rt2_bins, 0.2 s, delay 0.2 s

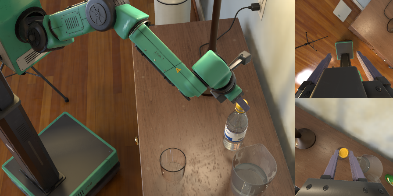R 289 -739 229, 43 -23 -87, -34 -94 7, 30. L 391 -17 421, 0 0 -100, 0 -100 0, 80. Camera -325 -984 1098, 43 43 -80, 65 -76 -6

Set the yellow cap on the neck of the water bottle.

0 128 128 127 134 130 128 255 128 128 128 128 128 128 0
